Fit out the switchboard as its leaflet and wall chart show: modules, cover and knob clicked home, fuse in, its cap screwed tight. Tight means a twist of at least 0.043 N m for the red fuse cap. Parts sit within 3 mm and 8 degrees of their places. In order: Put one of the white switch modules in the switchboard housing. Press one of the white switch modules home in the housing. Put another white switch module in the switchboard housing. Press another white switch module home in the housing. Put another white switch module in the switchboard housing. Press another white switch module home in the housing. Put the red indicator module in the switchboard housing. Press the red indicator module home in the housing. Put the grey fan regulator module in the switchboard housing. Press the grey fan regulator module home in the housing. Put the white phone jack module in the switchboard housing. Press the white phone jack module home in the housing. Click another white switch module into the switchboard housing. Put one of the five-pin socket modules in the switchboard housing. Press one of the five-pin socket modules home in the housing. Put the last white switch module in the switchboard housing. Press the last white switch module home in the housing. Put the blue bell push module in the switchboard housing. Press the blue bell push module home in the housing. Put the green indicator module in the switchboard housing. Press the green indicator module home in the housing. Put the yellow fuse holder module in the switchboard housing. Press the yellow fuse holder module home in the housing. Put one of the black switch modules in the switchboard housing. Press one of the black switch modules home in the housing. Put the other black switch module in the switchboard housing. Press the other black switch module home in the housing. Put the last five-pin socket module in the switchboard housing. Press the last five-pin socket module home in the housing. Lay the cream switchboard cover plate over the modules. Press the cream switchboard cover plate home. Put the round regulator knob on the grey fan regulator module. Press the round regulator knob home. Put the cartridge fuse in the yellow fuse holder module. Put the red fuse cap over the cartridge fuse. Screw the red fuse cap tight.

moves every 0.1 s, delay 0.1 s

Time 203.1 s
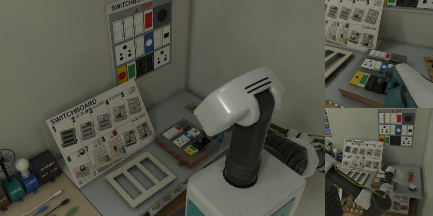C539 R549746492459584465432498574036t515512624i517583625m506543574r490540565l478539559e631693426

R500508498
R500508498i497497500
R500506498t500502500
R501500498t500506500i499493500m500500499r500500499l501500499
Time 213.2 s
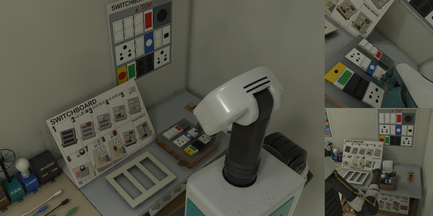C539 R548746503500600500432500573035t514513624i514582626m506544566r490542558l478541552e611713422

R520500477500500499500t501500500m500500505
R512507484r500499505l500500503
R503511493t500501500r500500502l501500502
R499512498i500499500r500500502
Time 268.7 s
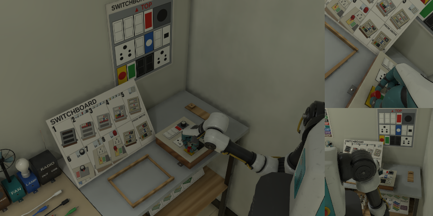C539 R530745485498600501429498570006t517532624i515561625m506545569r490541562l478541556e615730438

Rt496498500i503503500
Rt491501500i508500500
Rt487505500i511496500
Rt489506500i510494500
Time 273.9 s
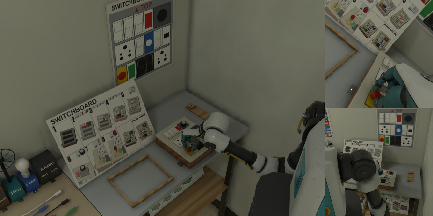C539 R530745485498600501429498571001t509535624i522557625m506545569r490541562l478541556e615730438

Rt510515494i497487494
Ri498486495
Rt508516494
Rt502500500i498501500
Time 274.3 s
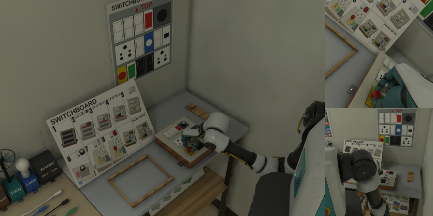C539 R530745485498600501429498570004t514533624i517559625m506545569r490541562l478541556e615730438

Rt502496500i499504500
Rt501495500i499505500
Rt498497499i502503499
Rt492500500i507500500
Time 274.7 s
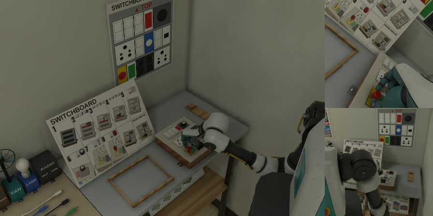C539 R530745485498600501429498570010t516529624i516564625m506545569r490541562l478541556e615730438

Rt488504500i511496500
Rt488506500i511494500
Rt494508499i505493499
Rt503510499i498490498
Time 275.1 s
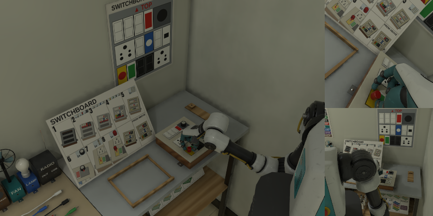C539 R530745485498600501429498570004t503533624i528559625m506545569r490541562l478541556e615730438

Rt510513498i493487496
Rt512513497i494487495
Rt513509499i496491497
Rt512509498i496491496
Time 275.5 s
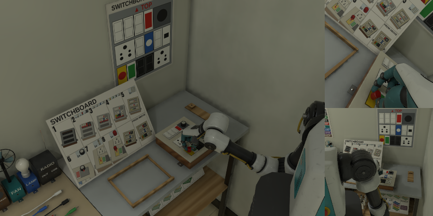C539 R530745485498600501429498571000t505538624i525555625m506545569r490541562l478541556e615730438

Rt512510497
Rt512511496i495489495
Rt512513495
hold
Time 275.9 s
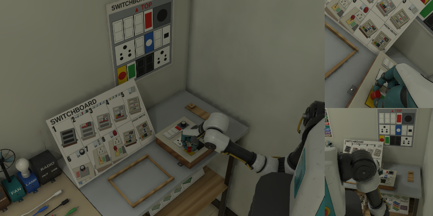C539 R530745485498600501429498570002t509534624i521558625m506545569r490541562l478541556e615730438

Rt510516494i498486494
hold
Rt509517494
Rt503498500i499502500
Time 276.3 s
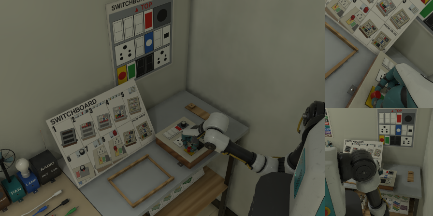C539 R530745485498600501429498570004t514533624i516560625m506545569r490541562l478541556e615730438

Rt501496500i499505500
Rt498496499i500504499
Rt494498499i505502499
Rt489502500i510498500
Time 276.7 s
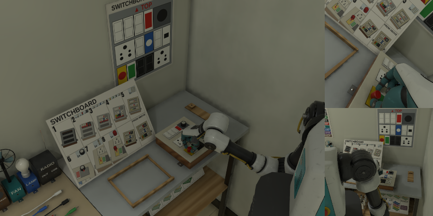C539 R530745485498600501429498570010t515529624i516563625m506545569r490541562l478541556e615730438

Rt488506500i512495500
Rt492507500i508493500
Rt500509499i501491499
Rt508512498i495488497
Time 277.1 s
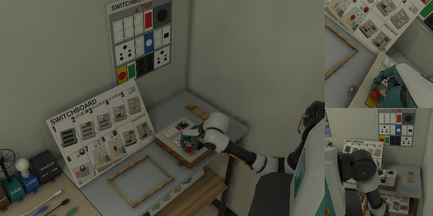C539 R530745485498600501429498571001t502535624i528558625m506545569r490541562l478541556e615730438

Rt511514497i493486495
Rt513509499i495491497
hold
Rt512510498i496491496
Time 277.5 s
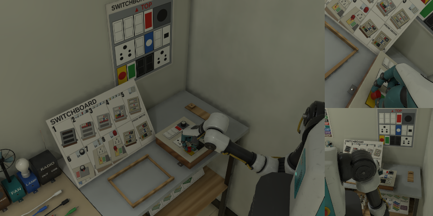C539 R530745485498600501429498571000t506536624i525555625m506545569r490541562l478541556e615730438

Rt512512496i496490495
Rt511513495i495489494
Rt511514494
Ri497487494
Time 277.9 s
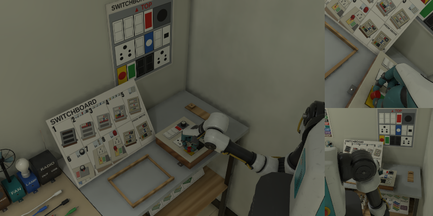C539 R530745485498600501429498570003t511534624i520558625m506545569r490541562l478541556e615730438

Rt508516494i499486495
hold
Rt502499499i499501500
Rt501496500i499504500
